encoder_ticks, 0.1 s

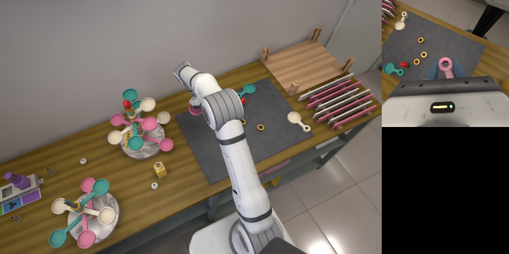R joints 3 44 82 -22 86 -28, 569 -109 217, -52 -34 -78, -54 84 0, 33. Torso joints 611. Base. Camera 33 199 1193, 46 -17 -87, -42 -91 -5
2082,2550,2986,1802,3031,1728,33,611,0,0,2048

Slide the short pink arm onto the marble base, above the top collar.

2037,2538,2975,1878,3089,1819,28,611,0,0,2048
